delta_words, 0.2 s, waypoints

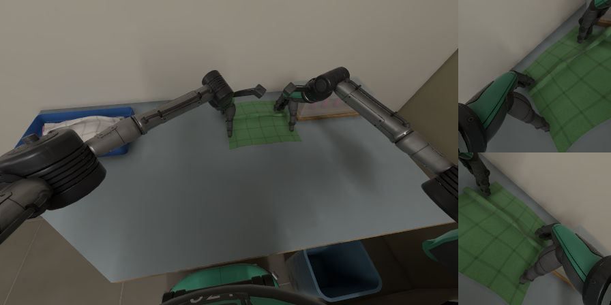R 208 452 506, -6 100 -7, -27 5 96, 96, tips 15 -12 123, 21 106 124, 4 105 126, -13 106 122, -28 104 102. L 11 452 478, 9 99 -5, -1 -5 -100, 96, tips 15 12 123, 21 -104 125, 4 -106 125, -13 -107 122, -28 -104 102. Base. Head -9 46. Camera 471, 1 80 61, 100 -2 0

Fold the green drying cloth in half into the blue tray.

R left 1 up 1 away 2 tipaway 0 close 1t500504501i499494502m500498500r500495500l500497502 L up 2 away 2 tipaway 0t500496501i500502501m500502500r500505500l500503502 B500500500 E499500
